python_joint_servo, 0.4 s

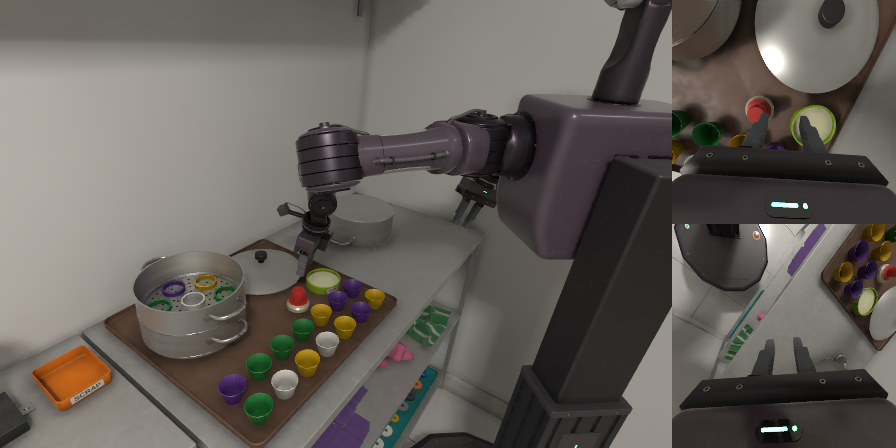R joints 83 19 -89 111 -71 -4 -4, 349 82 198, -6 34 -94, -6 94 34, 26. L joints 87 115 -111 118 -60 -19 -25, 262 527 108, 13 16 -98, 91 -40 5, 44. Torso joints 845. Base. Camera -609 560 676, 89 -11 -45, -9 -99 6
right.servo_j([1.447, 0.325, -1.551, 1.935, -1.243, -0.069, -0.067])
right.gripper.move(0.026)
left.servo_j([1.519, 2.013, -1.941, 2.060, -1.049, -0.338, -0.438])
left.gripper.move(0.044)
torso.move(0.845)
base.move(0.000, 0.000, 0.000)

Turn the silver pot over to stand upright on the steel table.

right.servo_j([1.495, 0.333, -1.631, 1.605, -1.178, 0.077, -0.365])
left.servo_j([1.545, 1.771, -1.984, 1.981, -0.885, -0.286, -0.394])
left.gripper.move(0.026)
torso.move(0.846)
